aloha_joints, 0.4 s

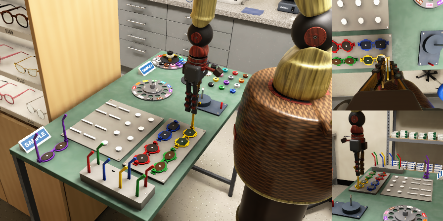R joints 17 22 21 134 2 2 6, 351 -95 103, 1 0 -100, -42 -91 0, 13. Torso joints 410. Base. Camera 378 920 754, 6 -83 -55, -100 -9 3
[0.291, 0.379, 0.370, 2.339, 0.035, 0.043, 0.112, 0.10, 0.410, 0.000, 0.000, 0.000]

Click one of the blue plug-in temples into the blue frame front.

[0.290, 0.380, 0.369, 2.343, 0.020, 0.037, 0.128, 0.08, 0.410, 0.000, 0.000, 0.000]
